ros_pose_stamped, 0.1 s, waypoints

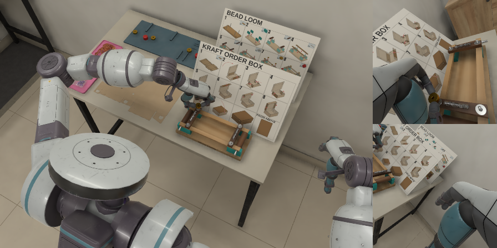R 556 -536 1042, 0 1 -100, 94 35 0, 119, tips 21 -14 152, 30 130 154, 6 130 155. L 680 -10 894, 1 0 -100, -58 82 -1, 9, tips 24 -37 132, 26 -76 135, 9 -56 79. Base. Camera -41 -398 2068, 45 28 -85, 47 -88 -5
right_pose: {position: {x: 0.5559, y: -0.5361, z: 1.0421}, orientation: {x: -0.572, y: -0.820, z: -0.002, w: 0.004}}
right_gripper: {position: 0.1190}
right_thumb: {thumb_x: 0.0214, thumb_y: -0.0136, thumb_z: 0.1519}
right_index: {index_x: 0.0299, index_y: 0.1296, index_z: 0.1536}
right_middle: {middle_x: 0.0058, middle_y: 0.1303, middle_z: 0.1545}
left_pose: {position: {x: 0.6798, y: -0.0099, z: 0.8937}, orientation: {x: -0.302, y: 0.953, z: -0.004, w: 0.004}}
left_gripper: {position: 0.0088}
left_thumb: {thumb_x: 0.0238, thumb_y: -0.0371, thumb_z: 0.1322}
left_index: {index_x: 0.0264, index_y: -0.0762, index_z: 0.1349}
left_middle: {middle_x: 0.0090, middle_y: -0.0562, middle_z: 0.0787}
base: {forward: 0.0000, left: 0.0000, turn_left: 0.000}

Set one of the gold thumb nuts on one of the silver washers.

right_pose: {position: {x: 0.5559, y: -0.5360, z: 1.0424}, orientation: {x: -0.569, y: -0.822, z: -0.001, w: -0.002}}
right_thumb: {thumb_x: 0.0212, thumb_y: -0.0135, thumb_z: 0.1519}
right_index: {index_x: 0.0300, index_y: 0.1295, index_z: 0.1536}
right_middle: {middle_x: 0.0057, middle_y: 0.1302, middle_z: 0.1545}
left_pose: {position: {x: 0.6798, y: -0.0083, z: 0.8894}, orientation: {x: -0.297, y: 0.955, z: 0.001, w: 0.003}}
left_gripper: {position: 0.0000}
left_thumb: {thumb_x: 0.0250, thumb_y: -0.0452, thumb_z: 0.1292}
left_index: {index_x: 0.0275, index_y: -0.0674, index_z: 0.1312}
left_middle: {middle_x: 0.0090, middle_y: -0.0563, middle_z: 0.0788}
base: {forward: -0.0007, left: 0.0003, turn_left: 0.000}
